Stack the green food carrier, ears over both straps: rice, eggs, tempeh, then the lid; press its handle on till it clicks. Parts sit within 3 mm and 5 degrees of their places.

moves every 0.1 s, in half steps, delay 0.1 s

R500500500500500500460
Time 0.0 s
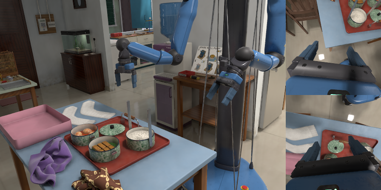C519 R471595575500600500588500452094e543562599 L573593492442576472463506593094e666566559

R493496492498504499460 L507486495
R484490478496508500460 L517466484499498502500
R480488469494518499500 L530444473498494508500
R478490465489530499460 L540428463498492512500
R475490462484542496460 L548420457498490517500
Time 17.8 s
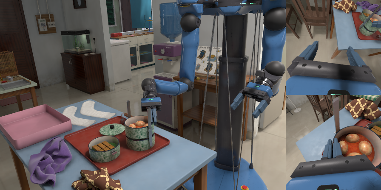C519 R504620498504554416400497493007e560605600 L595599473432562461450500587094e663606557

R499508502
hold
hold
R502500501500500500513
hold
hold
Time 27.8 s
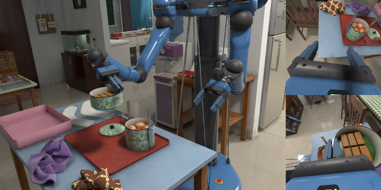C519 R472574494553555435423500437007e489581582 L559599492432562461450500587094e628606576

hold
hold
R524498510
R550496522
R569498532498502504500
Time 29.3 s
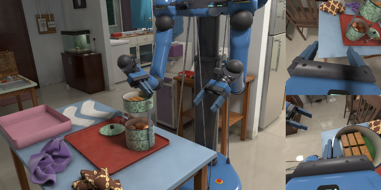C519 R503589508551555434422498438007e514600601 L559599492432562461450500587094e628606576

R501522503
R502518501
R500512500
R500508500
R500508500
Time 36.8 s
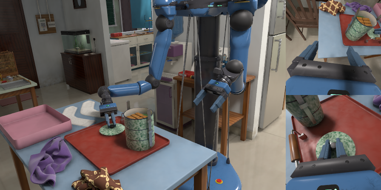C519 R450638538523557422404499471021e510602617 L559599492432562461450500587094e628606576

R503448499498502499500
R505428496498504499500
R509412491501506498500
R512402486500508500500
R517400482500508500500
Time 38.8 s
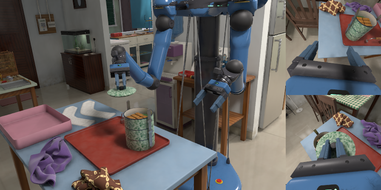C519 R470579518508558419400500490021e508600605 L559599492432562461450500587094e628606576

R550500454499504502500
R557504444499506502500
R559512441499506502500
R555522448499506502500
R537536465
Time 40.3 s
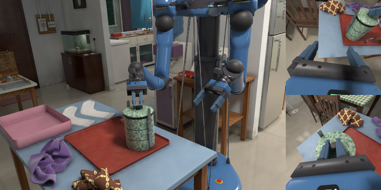C519 R488598499502557418400498497021e522603608 L559599492432562461450500587094e628606576

R502508501
hold
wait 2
R500500500500500500515
hold
hold
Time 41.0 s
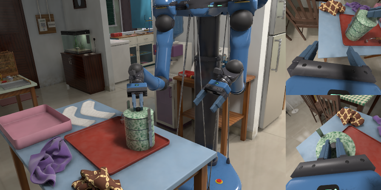C519 R488600499502557418400499497021e522604609 L559599492432562461450500587094e628606576

hold
hold
R500500500
hold
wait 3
R500478500
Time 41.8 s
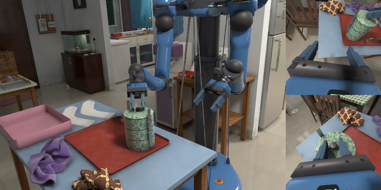C519 R488600499502557418400498497036e522604609 L559599492432562461450500587094e628606576

R500454504501500503500
R502446517505500507500
R507454533510500515500
R508480557517500523500
R511508574523500533500
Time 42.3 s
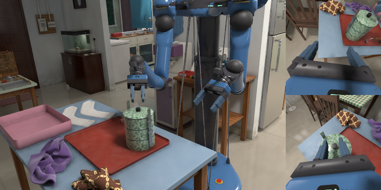C519 R489590503498560420400492497036e521603606 L559599492432562461450500587094e628606576

R511532585531500544500
R507546592539502550500
R505552593541502554500
R501556591542500557500
R496560588542500557500
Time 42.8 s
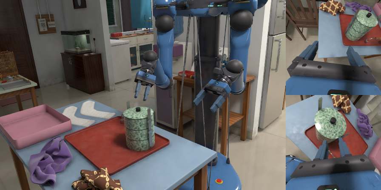C519 R491600529465575444414450487036e532606623 L559599492432562461450500587094e628606576

R493562585541500554500
R487560575537500549500
R481556560530500541500
R476552541524502531500
R471548525517502523500
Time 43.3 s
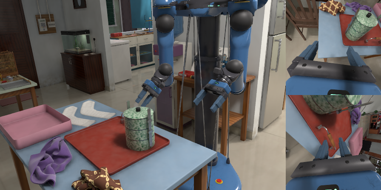C519 R487616549431566469444425466036e534605643 L559599492432562461450500587094e628606576

R472538510510500515500
R474528502507500508500
R485514499503500504500
hold
hold
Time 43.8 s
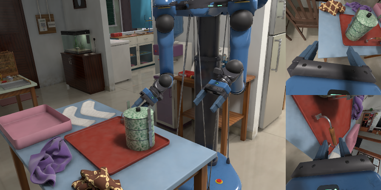C519 R481624551425560474452422460036e535604644 L559599492432562461450500587094e628606576

hold
R487510495
R473520490
R467524489
R469526490
R473522490
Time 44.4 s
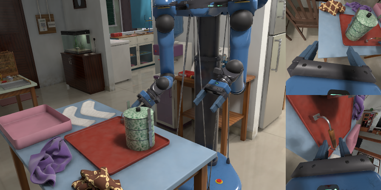C519 R476627549425560474451422460036e536605642 L559599492432562461450500587094e628606576

R477516492
R482512495
R488510496
R495504497
hold
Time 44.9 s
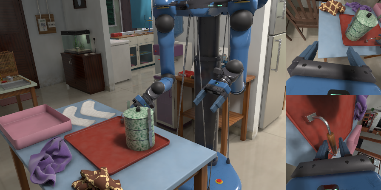C519 R470632547425560473451422460036e536605639 L559599492432562461450500587094e628606576

R500500500
hold
R500500500500500500464
hold
hold
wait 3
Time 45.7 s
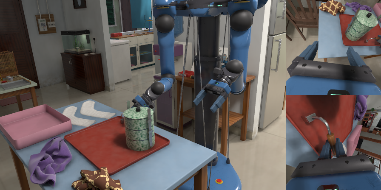C519 R470632547425560473451422460017e536605639 L559599492432562461450500587094e628606576

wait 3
R500496500
R500490500
R500482500
R500472500
R500452500
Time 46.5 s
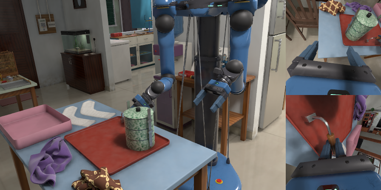C519 R470630547425560474451422460017e536605639 L559599492432562461450500587094e628606576

R500434500
R501418498
R503408495
R503404490
R503404486
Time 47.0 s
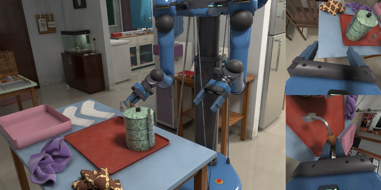C519 R471609546425560473451422460017e534606631 L559599492432562461450500587094e628606576

R506406476
R511412463
R516426445
R522440430
R526456418
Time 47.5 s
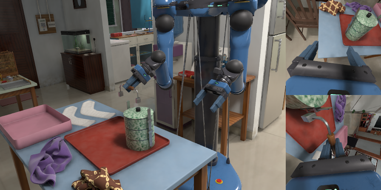C519 R473587538425560473451422460017e530605612 L559599492432562461450500587094e628606576

R527468412
R528474410
R528478413
R526482421
R521486432
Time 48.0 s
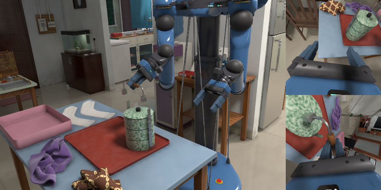C519 R480578514425560474451422460017e530597587 L559599492432562461450500587094e628606576

R517490448
R512492461
R507496479
R503498495
hold
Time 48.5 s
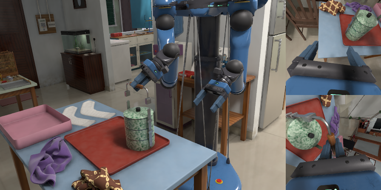C519 R485576500425560474451422460017e531591577 L559599492432562461450500587094e628606576

hold
hold
hold
R500508500499500502500
R499518502
R501520503
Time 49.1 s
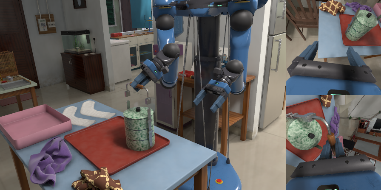C519 R485576501425560473452422461017e531592578 L559599492432562461450500587094e628606576

R500516500
R500514500
R500514500
R500512500
R502508501
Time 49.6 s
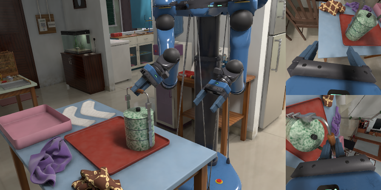C519 R485581501424560473452422461017e531594581 L559599492432562461450500587094e628606576

R502506501
R500506500
R500504500
hold
hold
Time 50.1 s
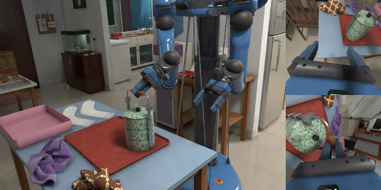C519 R485583501424560473452422461017e531594582 L559599492432562461450500587094e628606576

R500506500
R500512500
R499514502
R499514502
R500514500
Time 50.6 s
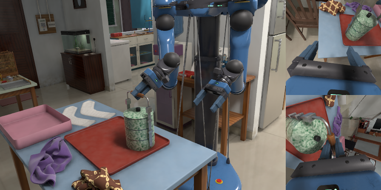C519 R485586501424560473452421461017e531595583 L559599492432562461450500587094e628606576

R502518501
R500524500
R500530500
hold
R500530500
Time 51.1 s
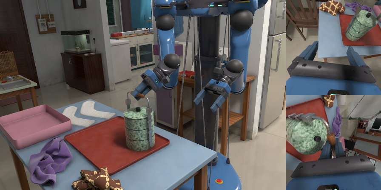C519 R485586501424558472453420462017e531595584 L560599493432561461450500587094e628606576

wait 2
R500522500
R500516500
R500508500
R500500500
R502496501
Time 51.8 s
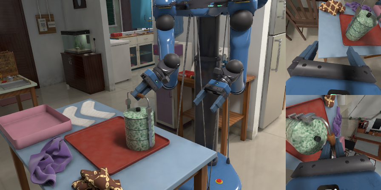C519 R485586501424559472453421461017e531595584 L559599492432562461450500587094e628606576

R502494501
R500492500
hold
hold
hold
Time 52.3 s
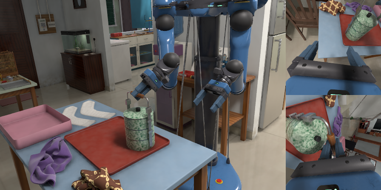C519 R485586500425560473452422460017e531595583 L559599492432562461450500587094e628606576

R501494503499500502519
hold
hold
hold
hold
R504500502
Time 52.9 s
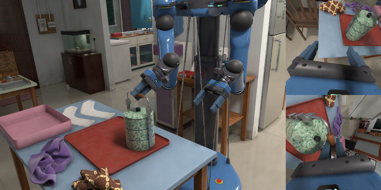C519 R484585501424560473452421461027e531595583 L559599492432562461450500587094e628606576

R502502501
hold
R500504500
R500506500
hold
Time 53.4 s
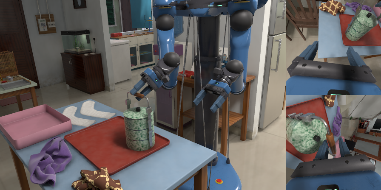C519 R485585501424559473452421461036e531595583 L559599492432562461450500587094e628606576

R499502502
R507496504
R519486508
R533476511
R546468516
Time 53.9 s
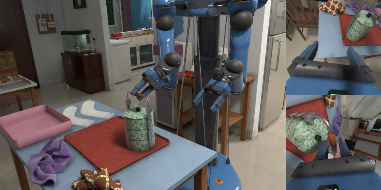C519 R487584502424559473452421461036e533595583 L559599492432562461450500587094e628606576

R559464520
R566462524
R563468522
R551478518
R532488513
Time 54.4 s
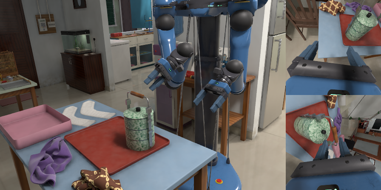C519 R504575508424559473452421461036e540594582 L559599492432562461450500587094e628606576

R513496505
hold
hold
hold
hold
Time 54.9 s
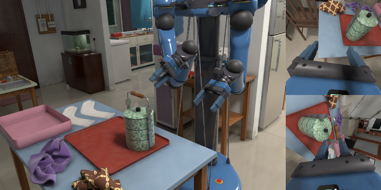C519 R507574509424559473452421461036e541594582 L559599492432562461450500587094e628606576

hold
hold
hold
hold
hold
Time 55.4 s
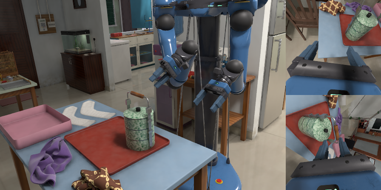C519 R507574509424559473452421461036e541594582 L559599492432562461450500587094e628606576

hold
hold
hold
hold
hold
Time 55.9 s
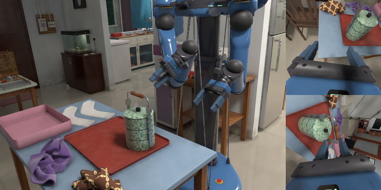C519 R507574509424559473452421461036e541594582 L559599492432562461450500587094e628606576

done
